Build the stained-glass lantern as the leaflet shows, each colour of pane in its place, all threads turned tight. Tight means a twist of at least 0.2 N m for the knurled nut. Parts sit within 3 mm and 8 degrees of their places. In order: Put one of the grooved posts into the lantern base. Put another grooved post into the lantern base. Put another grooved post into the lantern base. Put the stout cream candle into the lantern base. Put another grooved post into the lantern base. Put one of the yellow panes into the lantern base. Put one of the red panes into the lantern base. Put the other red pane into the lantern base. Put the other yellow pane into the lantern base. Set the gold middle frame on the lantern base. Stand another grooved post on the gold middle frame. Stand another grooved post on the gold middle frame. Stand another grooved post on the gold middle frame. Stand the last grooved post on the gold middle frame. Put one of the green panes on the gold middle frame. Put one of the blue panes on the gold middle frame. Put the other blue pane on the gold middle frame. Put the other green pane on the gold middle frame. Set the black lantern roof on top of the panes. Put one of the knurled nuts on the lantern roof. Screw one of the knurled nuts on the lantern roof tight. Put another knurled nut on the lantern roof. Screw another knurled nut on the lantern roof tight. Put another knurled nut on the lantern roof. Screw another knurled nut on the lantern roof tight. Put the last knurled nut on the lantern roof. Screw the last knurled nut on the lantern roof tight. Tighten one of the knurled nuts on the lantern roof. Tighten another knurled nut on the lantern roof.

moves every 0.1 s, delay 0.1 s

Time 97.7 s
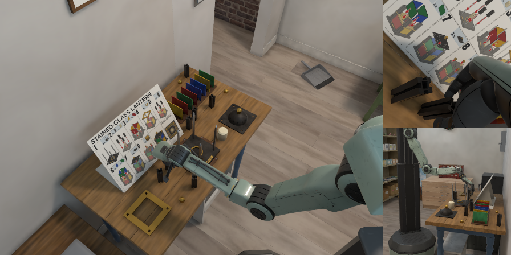C553 R476799436518596523422500562023t519526648i520586650m508552590r487548579e565743362

R502487501496508506500
R502483501495511508500
R501481501494512510500
R502482499494512510500
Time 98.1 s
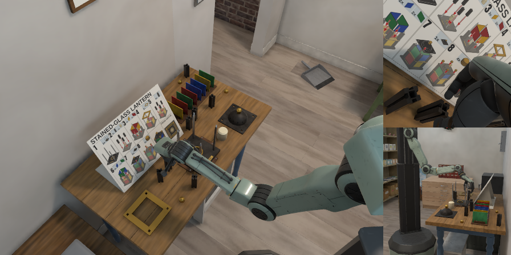C553 R476793436510598514432496573024t519526648i520586650m508552590r487548579e566744362

R502484497495512510500
R502486494495512511500
R501488490495512511500
R502491487496512511500
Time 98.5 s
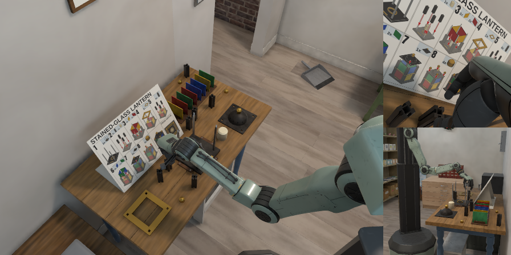C553 R476786434495600506447492585024t519526648i520586650m508552590r487548579e569745361

R502494485497512511500
R501496483498512511500
R501499484498512512500
R502504486499512512500
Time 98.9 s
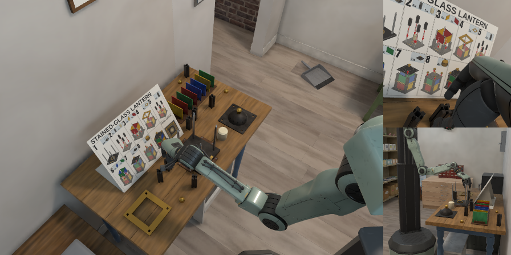C553 R476783427478597504466489593024t519526648i520586650m508552590r487548579e575748356

R502509490499511512500
R501512493499510511500
R501511497500508508500
R501508499500505505500
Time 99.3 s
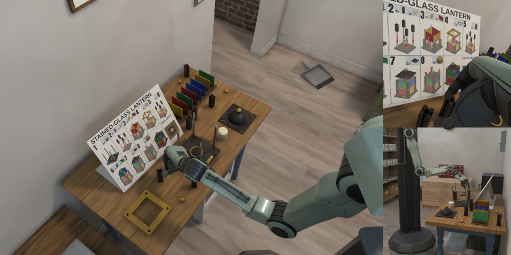C553 R476787423462592507484486598024t519526648i520586650m508552590r487548579e581750350

hold
hold
hold
R497502499
R493506499
